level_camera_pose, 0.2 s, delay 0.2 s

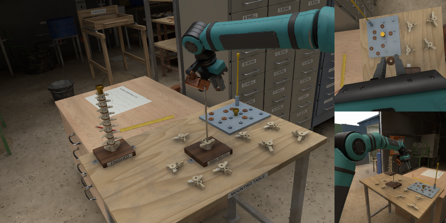R 154 401 1014, 34 89 30, 63 2 -78, 23. Camera 605, -4 43 90, 99 10 0
R538600503534589530563502422023

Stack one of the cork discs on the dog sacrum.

R528581484530589535571504430021
